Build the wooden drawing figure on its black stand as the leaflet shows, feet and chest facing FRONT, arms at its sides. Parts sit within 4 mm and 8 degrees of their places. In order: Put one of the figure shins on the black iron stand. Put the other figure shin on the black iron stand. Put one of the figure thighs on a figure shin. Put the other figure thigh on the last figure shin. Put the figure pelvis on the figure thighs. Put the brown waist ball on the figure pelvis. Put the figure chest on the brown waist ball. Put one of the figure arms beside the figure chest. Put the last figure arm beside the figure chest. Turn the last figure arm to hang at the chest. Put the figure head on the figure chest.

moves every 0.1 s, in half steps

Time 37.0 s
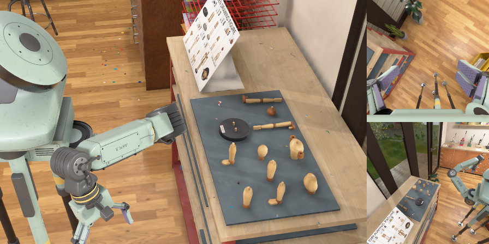C541 R456763438528595486429511431120e489735515

hold
B503502500
B512509500
B524518500
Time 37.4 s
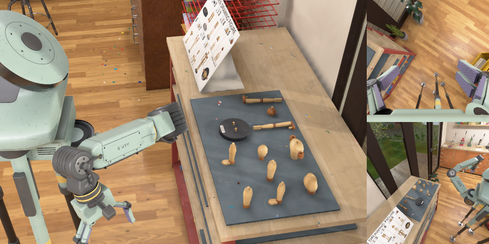C541 R458763440528595486429511431120e491735516

B535526500
B544532500
B548536500
B549537501
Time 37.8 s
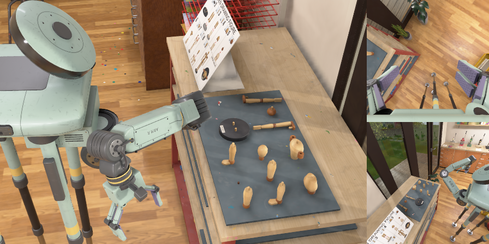C541 R476763455528595486429511431120e507735530

B549536501
B543531500
B535525500
B525518500
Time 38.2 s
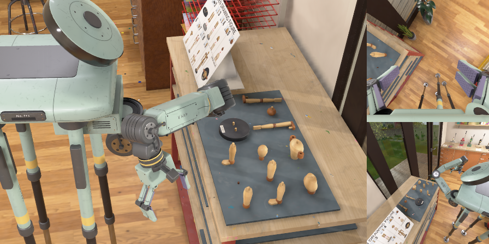C541 R493763468528595486429511431120e525735545

B513510500
hold
hold
hold
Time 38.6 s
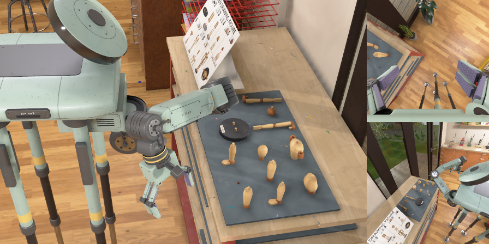C541 R495763470528595486429511431120e528735547

hold
hold
hold
hold
R498494500498504502500
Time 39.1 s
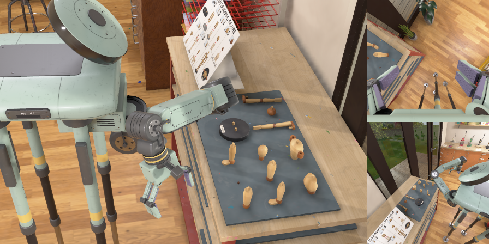C541 R495763470528595486429511431120e528735547

R494486502498508506500
R490474504494514512500
R486464506492520518500
R482454506490528520500
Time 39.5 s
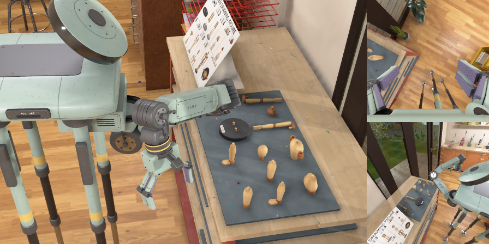C541 R493757471517596479420500439120e530737549

R480452506490530522500
R478448508490530524500
R478448510490530524500e516530490
R480448510488530522500
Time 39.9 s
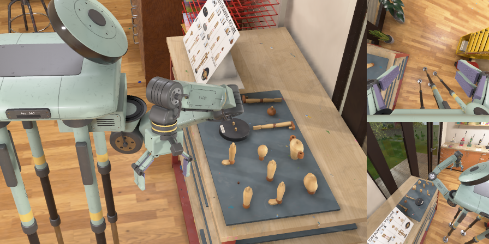C541 R488746472495595469410482459120e533743548

R482452508488530522497
R482452510490530522500
R482450512490530522496e506516492
R484450514488530522500e506514494
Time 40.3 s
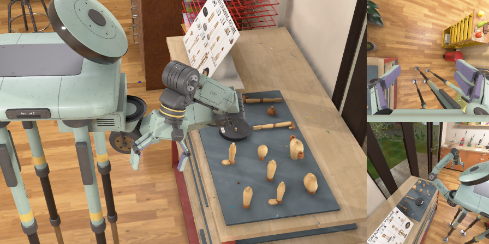C541 R484735475473590465408465482114e535747546

R486452514488530522500
R488454514488530522500e504516490
R488456514490530522495e502506502
R490454516488530524500e502504498
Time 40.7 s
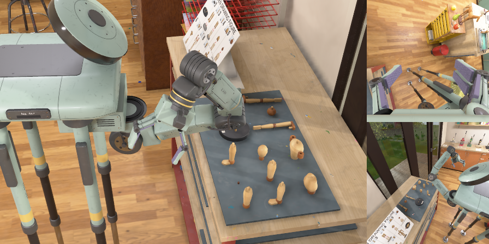C541 R482725478452581466413450505110e536750545

R492454518488530524496
R494456518488530524500
R496456518488530522497
R498458522488530522500
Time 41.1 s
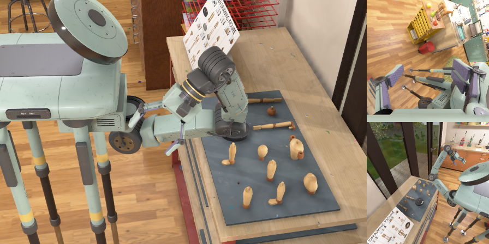C541 R480716482432568472426439528105e537753541

R498460524488528522497
R502460524488528524500
R502460524486530524497
R504462526486530522500
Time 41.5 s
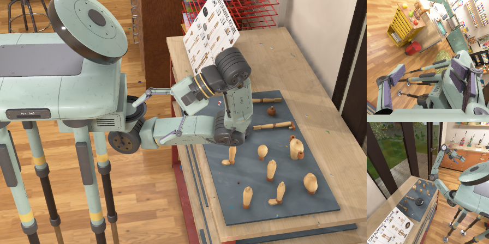C541 R481707487417553482446432549099e537757535

R506466528488530522497
R510466530488530522500
R511468532486530522497
R511470532486530522500
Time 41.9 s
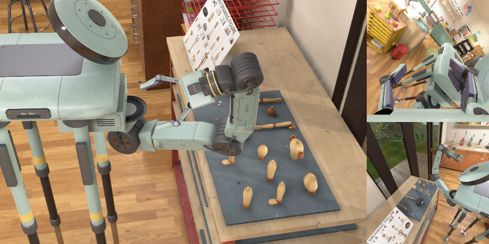C541 R483700494408538496469431565094e536761529

R511470534488530520497
R513472534488532520500
R515476534488532520497e487516462
R519478536486532522500e487518462
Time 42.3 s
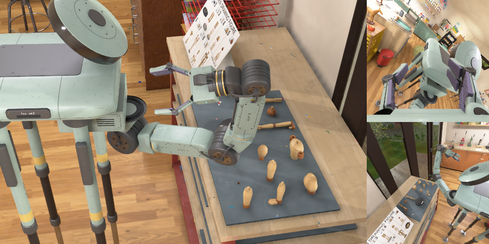C541 R486695501404525514495435576089e534764523

R521480538486532520497e487516466
R521482538486530520500e487514468
R519482538486532520497
R523486540486532520500
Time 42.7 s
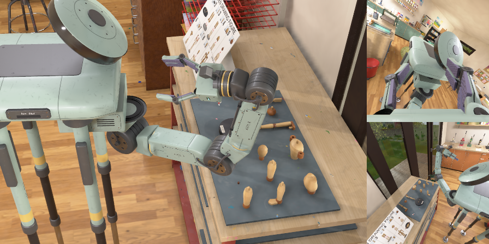C541 R491691509407514534521445581083e531767516

R525488540486532518496
R525492542486532516500
R525494540486532516496
R527496540486534516500
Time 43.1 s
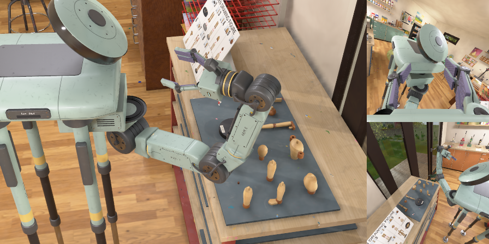C541 R496689518416507553546458578076e528769510

R529498542484534516497
R529502542484534516500
R527506542484532516496
R529508540484532516500
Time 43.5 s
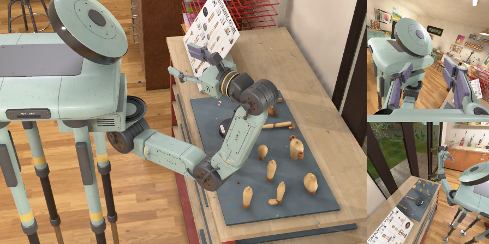C541 R502690527429506571567473569070e524771504

R529510540482534514496
R529514540482534512500
R529516540482534512497
R531518541482532514500
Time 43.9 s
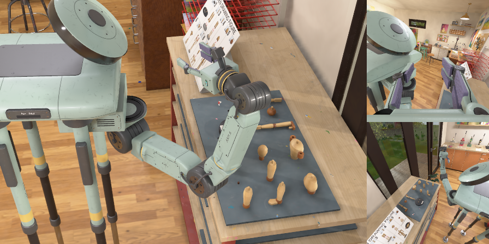C541 R509693535447510584584488553064e519773499

R531520539480532512496
R529524538480532512500
R529528538480532512496
R529532536480532512500
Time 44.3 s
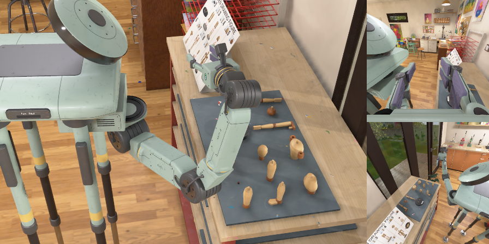C541 R515698544466520592594503534057e514773494

R529534536478534510497
R527536532480532510500
R527538532480532510496
R528542530478532510500
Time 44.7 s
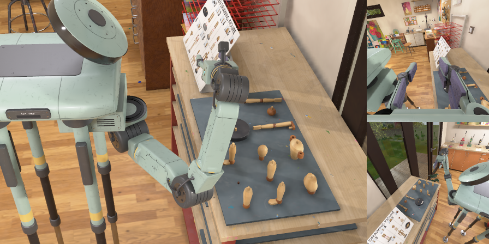C541 R521706551486532594599513510051e508774489

R526542528478532510497
R526544526478532510500
R526548526478532510500
R524554524478532510500
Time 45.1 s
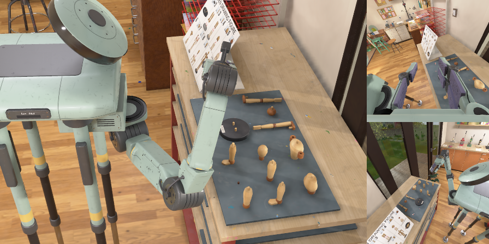C541 R526716557504547588597520484049e501773485

R522556520478532510497
R522556518480532510500
R520556516480532510500
R518562514480532512500
